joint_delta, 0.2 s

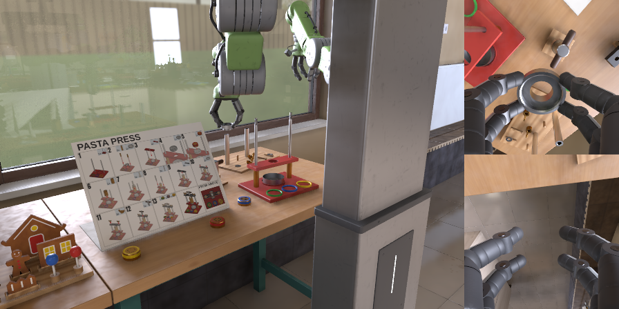R joints 28 27 64 33 94 159 79, 531 -510 380, -2 -27 -96, 100 -8 1, 39, tips 18 -28 147, 18 27 147, -18 27 146, -18 -27 146. L joints -33 32 53 15 43 -124 -64, 558 -108 233, 0 0 -100, 77 64 0, 37, tips 19 26 146, 18 -27 146, -18 -27 146, -18 27 146. Torso joints 825. Base. Camera -514 693 509, 76 -58 -28, -61 -79 -2

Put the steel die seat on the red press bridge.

R501505492501503497502499t500500500i500500500m500500501r500500500 L499507493498499502499485t499479492i502530488m502529489r502470488
